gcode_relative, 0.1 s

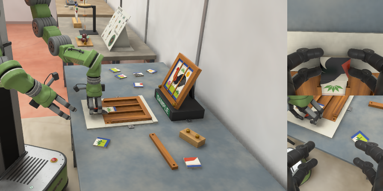R 500 -344 945, 40 58 -71, 82 -57 0, 70, tips 18 -43 146, 18 43 145, -18 43 146, -18 -43 145. L 520 -109 814, 0 0 -100, -50 87 0, 37, tips 18 27 131, 18 -26 131, -18 -31 132, -18 31 132. Base. Camera 994 -1252 1510, -19 88 -44, 97 24 7

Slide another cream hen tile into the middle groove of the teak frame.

T1 G91 G1 X0.0 Y0.0 Z0.0 A0.0 B0.0 C0.0 S69.5
T2 G91 G1 X0.3 Y-0.7 Z0.1 A0.0 B0.1 C0.2 S36.5
